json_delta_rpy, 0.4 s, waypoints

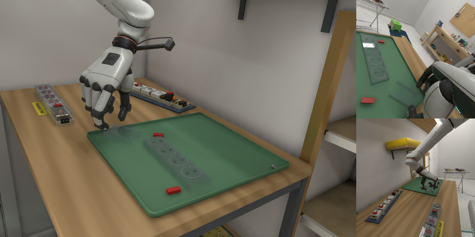R 462 -77 40, -1 2 -100, -82 -58 0, 33, tips 22 29 161, 22 105 163, 9 62 106, -14 57 94, -30 55 85. Camera 207 -762 365, 51 77 -38, 85 -53 8

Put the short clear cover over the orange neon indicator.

{"arm": {"position": {"x": 11.4, "y": -13.3, "z": -13.7}, "rotation": {"roll": -0.5, "pitch": 0.1, "yaw": 0.0}, "thumb": {"thumb_x": -0.3, "thumb_y": -0.3, "thumb_z": -0.1}, "index": {"index_x": -0.4, "index_y": -0.2, "index_z": -0.1}, "middle": {"middle_x": -0.1, "middle_y": -0.1, "middle_z": -0.5}, "ring": {"ring_x": -0.1, "ring_y": 0.1, "ring_z": -0.1}, "little": {"little_x": 0.5, "little_y": 0.1, "little_z": 0.0}}}
